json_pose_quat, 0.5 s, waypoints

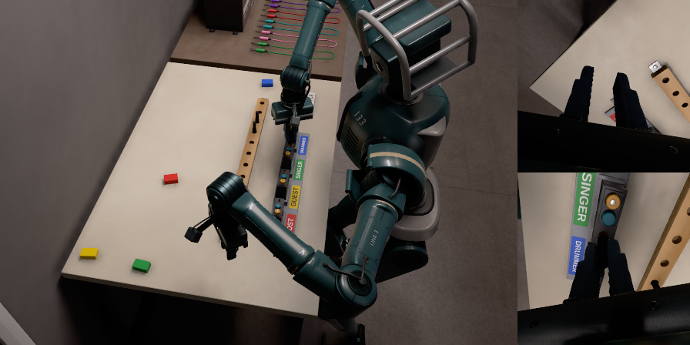R 299 -53 991, -1 0 -100, 90 43 -1, 10. L 382 409 1055, 1 0 -100, 58 -82 1, 23. Base. Camera 217 989 1995, 11 -65 -75, -98 -18 1
{"right": {"position": [0.299, -0.053, 0.991], "rotation": [0.003, -0.536, -0.844, 0.005], "gripper": 0.010}, "left": {"position": [0.382, 0.409, 1.055], "rotation": [0.003, 0.953, 0.303, 0.006], "gripper": 0.023}, "base": [0.000, 0.000, 0.000]}

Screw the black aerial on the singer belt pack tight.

{"right": {"position": [0.300, -0.053, 0.991], "gripper": 0.020}}
